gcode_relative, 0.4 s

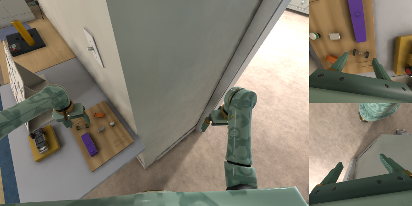R 382 -296 90, 0 0 -100, 0 100 0, 110. L 457 344 60, 0 0 -100, -22 98 0, 72. Base. Camera 121 -4 660, 59 -3 -81, -5 -100 0

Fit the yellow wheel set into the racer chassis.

T2 G91 G1 X-0.7 Y0.0 Z-10.5
